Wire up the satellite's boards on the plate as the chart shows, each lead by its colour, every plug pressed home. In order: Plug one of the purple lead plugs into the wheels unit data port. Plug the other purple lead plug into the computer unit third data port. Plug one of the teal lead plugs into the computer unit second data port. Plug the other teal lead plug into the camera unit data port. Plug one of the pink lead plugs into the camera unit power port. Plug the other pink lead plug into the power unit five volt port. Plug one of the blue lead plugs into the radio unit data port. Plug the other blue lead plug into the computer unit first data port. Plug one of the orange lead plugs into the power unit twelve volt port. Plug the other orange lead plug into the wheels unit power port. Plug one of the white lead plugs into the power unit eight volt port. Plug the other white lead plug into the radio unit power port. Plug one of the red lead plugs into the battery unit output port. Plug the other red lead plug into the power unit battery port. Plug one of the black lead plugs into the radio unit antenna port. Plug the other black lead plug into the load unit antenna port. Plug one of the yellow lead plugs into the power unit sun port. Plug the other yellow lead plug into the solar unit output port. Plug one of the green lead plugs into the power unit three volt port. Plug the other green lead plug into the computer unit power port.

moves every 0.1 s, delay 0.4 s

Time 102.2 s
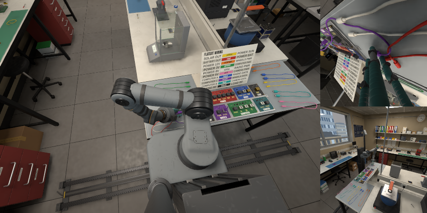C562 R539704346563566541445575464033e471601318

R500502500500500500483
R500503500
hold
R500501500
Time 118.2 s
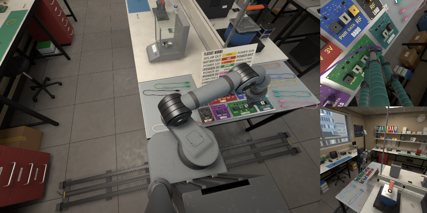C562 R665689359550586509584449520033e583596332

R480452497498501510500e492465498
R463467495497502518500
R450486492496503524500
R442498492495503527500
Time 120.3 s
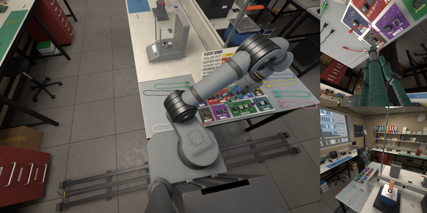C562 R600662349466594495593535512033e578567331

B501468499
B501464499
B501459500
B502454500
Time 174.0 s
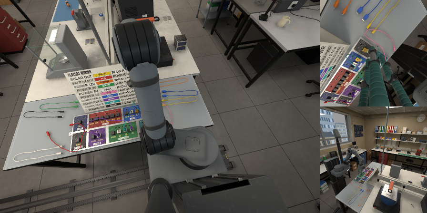C562 R491652358515599502598485512033e492546311

R511505506493476512500
R511506505492476511500
R511507505491476510500
R510508504489476510500
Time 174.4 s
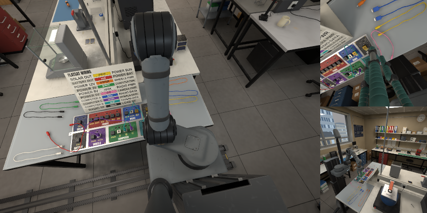C562 R495653362497600498588504547033e501544315

R510510502488477509500
R510511502488477508500
R510511501488477507500
R510512500487477506500
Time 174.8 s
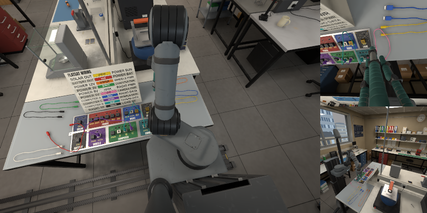C562 R500655364484597482564524573033e509548329

R510514499486477505500
R510515499486477504500
R510517498486478502500
R510519497486478501500
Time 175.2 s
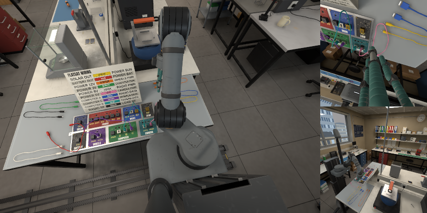C562 R504660365485589458532545583033e515557348

R510521497485478500500
R510524496485478498500
R510529495486478497500
R509534492486477496500
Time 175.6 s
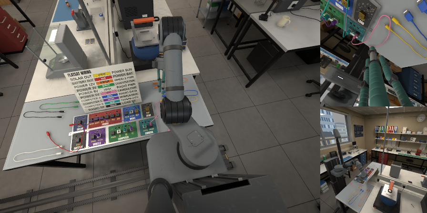C562 R509667365499577436501564577033e515571365

R509538491486479495500
R509541490489483494500
R509539491493488496500
R506531492496493498500
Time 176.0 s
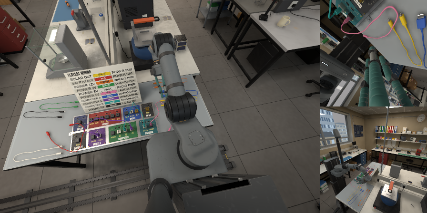C562 R513678363525560424481580557033e508593375

R504521495499497499500
R502511498
hold
hold
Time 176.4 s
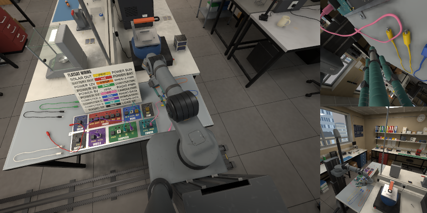C562 R516693359546546424476589540033e500621374

R499500501
hold
hold
R500491499500502500494
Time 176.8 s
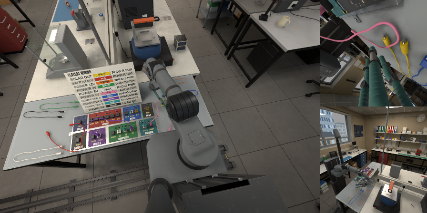C562 R518699357548545425476589538033e500627372

R501481497500505500500
R502470495500508500500
R504464491500512500500
R505469485500519500500
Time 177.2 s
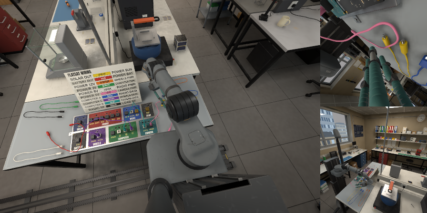C562 R517698358548545425476589538033e500627372

R507479480500524500500e534468507
R509490477499526500500e539479504
R508498476499527500500
R508502475499527500500
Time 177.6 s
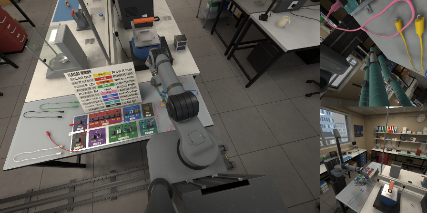C562 R519685355536546419482589542027e504612376

R509503475500527500500
R509508475500527500500
R508515475500525500500
R505526479500518500500
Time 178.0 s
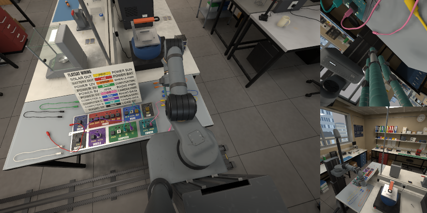C562 R522682345502545411499589545027e520600378

R501534485500511500500
R498532491
R498523495501501499500
R499512497
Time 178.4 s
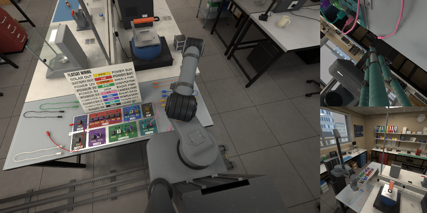C562 R526687334468545416516589542027e542599376

hold
hold
hold
R496503488
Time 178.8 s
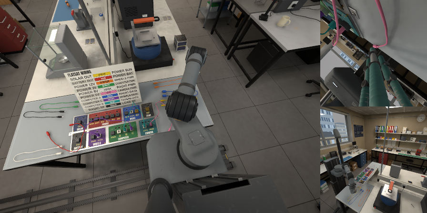C562 R526699330463545418518590541027e549609375

R492507475
R491508472500501500500e499505492
R492509476e498506490
R495509484e499507494
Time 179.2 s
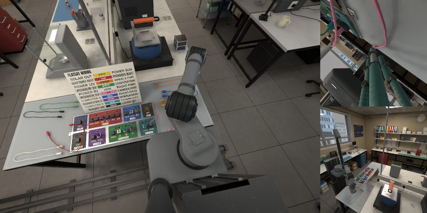C562 R525700329463545419519589541027e548610375

R497508491
R499506497
R500505500
hold
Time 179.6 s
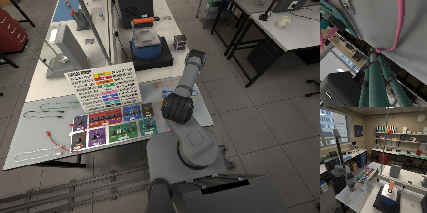C562 R522703318462545419519589541027e548612373

hold
R500503500500500500483
hold
hold
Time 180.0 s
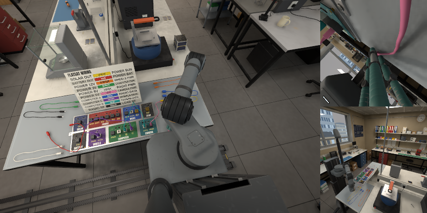C562 R521706317463545419519589541027e548614372

hold
R501501499
hold
hold
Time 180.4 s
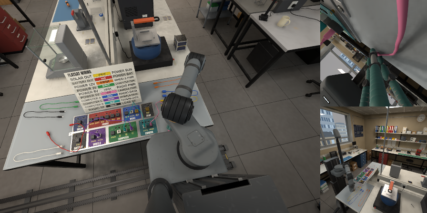C562 R521706317462545419519589540021e548615372

R500501500500499500504
hold
hold
R500491500501500499500
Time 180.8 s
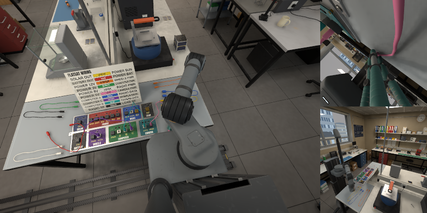C562 R521706317462545419519589541016e548615372

R499481501
R496468503501501500500
R493459506500501500500
R488451510501502499500
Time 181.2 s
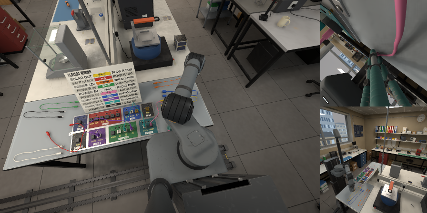C562 R521706317463545419519589541016e548615372

R482445514502502499500
R475444517504503498500
R469447519505503497500
R461455521506503497500
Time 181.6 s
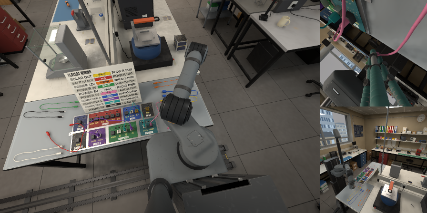C562 R520694318463548420520588543016e546601371

R454463522508503496500
R448474523510503495500
R443483523512503494500
R440490522513503493500
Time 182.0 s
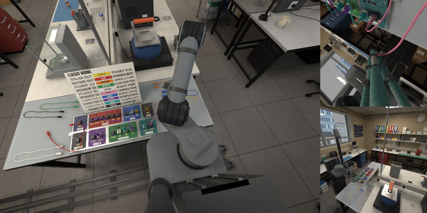C562 R508668326462557427527582550016e534574363

R439494521515502492500
R438497518517500491500e451490461
R437498515519499491500
R436499510520497490500
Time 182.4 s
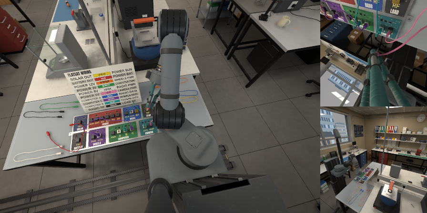C562 R485658336466571439535570562016e514559349

R436501506522496490500
R436502502524495490500
R437502498525493490500
R439503493526492490500
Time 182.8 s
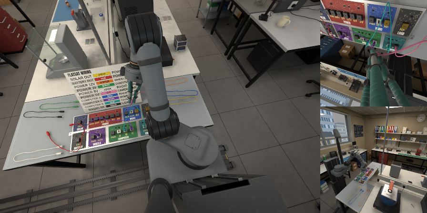C562 R462657342476586455543551575016e493554334

R442504490526491491500
R445504488526490492500
R448505485526489493500
R454510482525489494500
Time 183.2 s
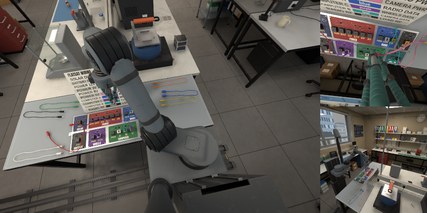C562 R432657342495599489540512591015e473554316

R462519480522490496500
R475538485515492498500e472532469
R487554492508495499500e477537483
R496556498504498500500
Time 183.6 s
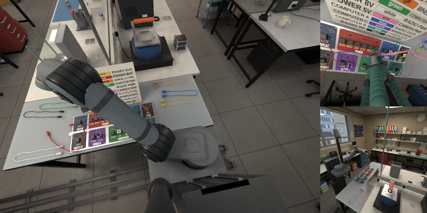C562 R410660336507596526526473593015e455561298

R498549499
R499537499
R500526499500499501500
R500514499
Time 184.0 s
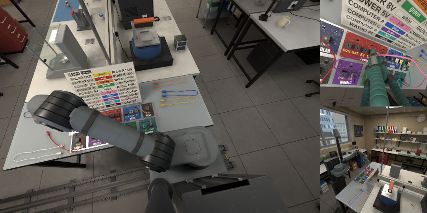C562 R402677331508589544516455588016e442575285

hold
hold
hold
hold
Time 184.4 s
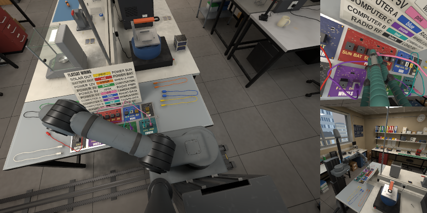C562 R401691331507589545516454587016e438585285

hold
hold
R500501500500500500490
R500502499
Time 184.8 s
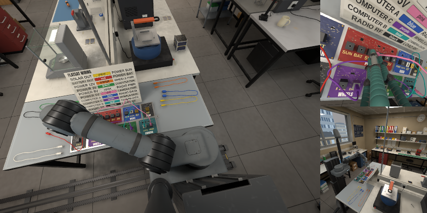C562 R401692331506589545516454588016e437586285

R499503499
R499504499
R500504500
R500504500
R500505500
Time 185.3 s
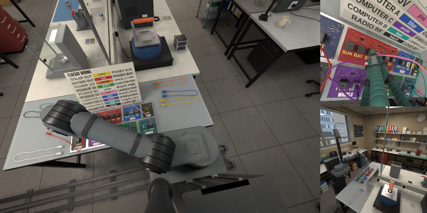C562 R401692330506589545516454588015e437586285

R500505500
R500506500
R500507499500500499500
R500508499
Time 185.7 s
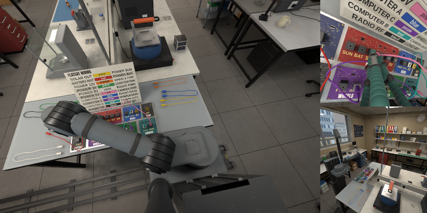C562 R401694330506589545516454587015e437588285

R501509500
R501510500
R501511500
R501509500
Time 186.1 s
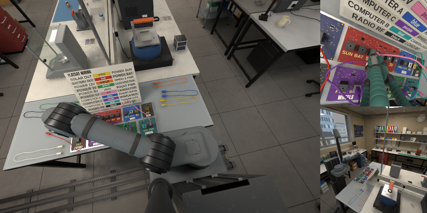C562 R401695330507588546516453587015e436589285

hold
hold
hold
R501503500
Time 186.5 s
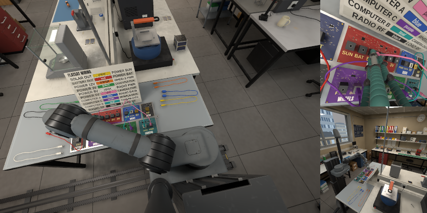C562 R401696330507588547516453587015e435590285

R500499500
R500498500
hold
hold
hold
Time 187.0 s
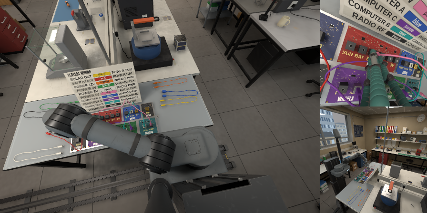C562 R401696330507588546516453587015e436590284

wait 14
R500500500
hold
hold
hold
R500500500500500500518
hold
